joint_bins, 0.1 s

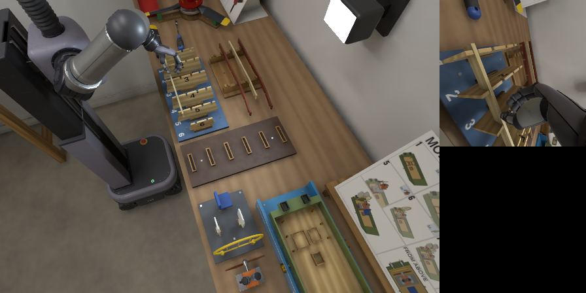R joints 132 20 57 134 -97 -78 95, 365 -45 97, -10 -41 -90, 99 5 -13, 11, tips 14 29 104, 18 54 104, 3 52 101, -10 59 102. Torso joints 767. Base. Camera 333 -822 843, 12 46 -88, 95 -32 -4

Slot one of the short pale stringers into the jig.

127 130 124 116 126 131 115 45 128 124 128 128 129 129 128 131 130 128 128 128 128 128 128 128
